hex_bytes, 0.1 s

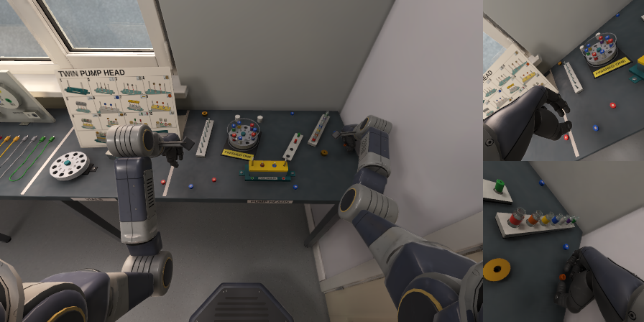R 446 635 577, 21 98 0, 2 0 100, 11, tips 17 28 106, 17 65 107, 7 43 74, -10 40 66, -21 39 60. L -207 502 393, 0 100 -1, 0 -1 -100, 14, tips 15 -32 125, 24 -61 126, 6 -62 126, -10 -40 66, -21 -39 59. Base. Head 0 52. Camera 636, 0 79 61, 100 0 0

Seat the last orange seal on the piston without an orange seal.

800800800800800800F3E80080D800800800800800800800800800800800800800800800800800800800DB8800800800800800800800800800800800800800800800800800800800800
